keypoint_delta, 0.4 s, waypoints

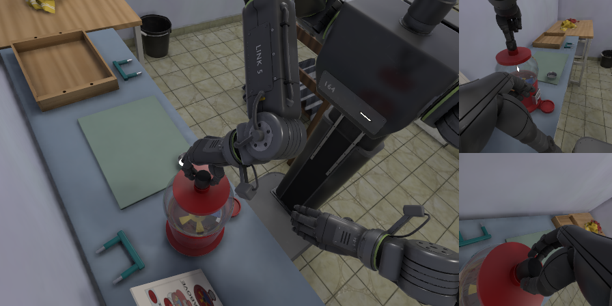R 17 461 268, -1 100 -1, -92 0 39, 29, tips 11 17 105, 20 57 105, 5 58 105, -8 36 47, -18 35 43. L 266 487 212, 12 82 56, 98 1 -22, 81, tips 13 10 103, 18 -89 104, 3 -90 105, -11 -90 102, -24 -88 86. Base. Camera 1528, 13 80 58, 99 -16 0

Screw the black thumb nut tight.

R500500499510500541496501463t501496500i500505500m500505500r500500500l500500500 L500500500499500501499500500 B500500500
